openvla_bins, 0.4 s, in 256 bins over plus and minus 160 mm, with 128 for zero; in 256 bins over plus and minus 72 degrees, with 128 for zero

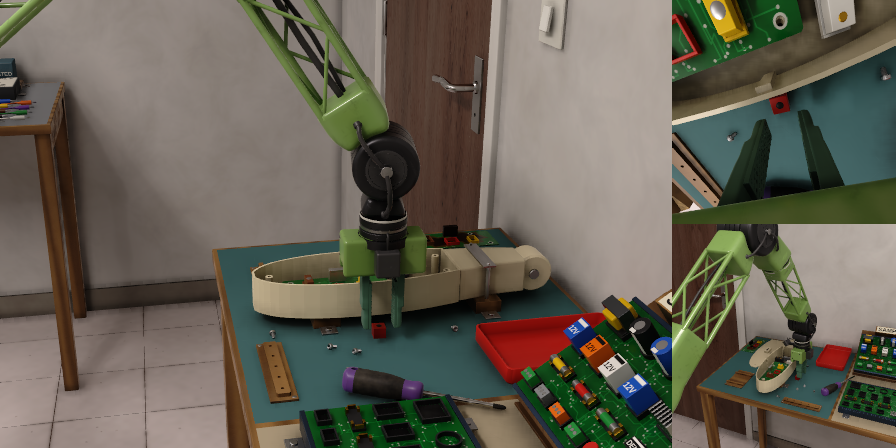R 63 142 1275, 0 93 36, 99 -5 12, 31. Base. Camera 1414, 0 -93 -36

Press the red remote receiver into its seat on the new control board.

127 135 144 128 129 129 75 128 128 128
